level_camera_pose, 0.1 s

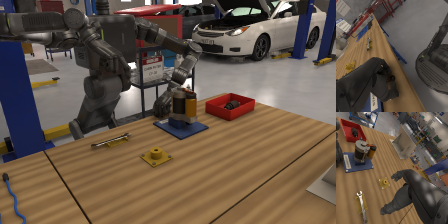R -198 230 872, 0 100 0, 97 0 -23, 92, tips 15 -7 124, 24 100 125, 6 100 125, -10 40 66, -22 39 59. L -39 515 1166, 0 100 0, 79 0 62, 16, tips 17 -25 107, 17 -68 108, 6 -44 74, -10 -40 66, -22 -39 59. Base. Camera 1312, -1 39 92, 100 2 0
R450558468500600500597500477092t500500500i500500500m500500500r500500500l500500500 L490629542500600500579500562016t500500500i500500500m500500500r500500500l500500500 B500500500

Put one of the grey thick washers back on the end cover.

R451558468 L490629541500600500579500562013t501497500i500503500
